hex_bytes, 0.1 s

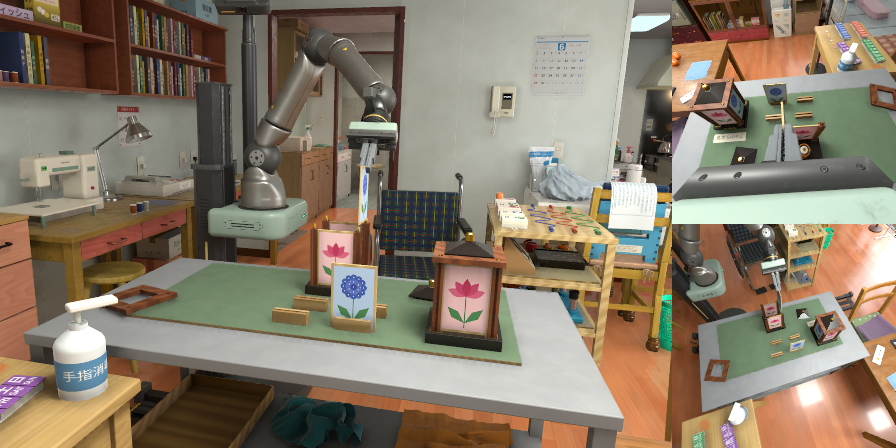R 68 106 1144, -18 67 -72, -97 0 24, 2. Base. Camera 395, 0 20 98, 100 -2 0

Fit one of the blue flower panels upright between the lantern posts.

7E9806810800800800FF9800800800
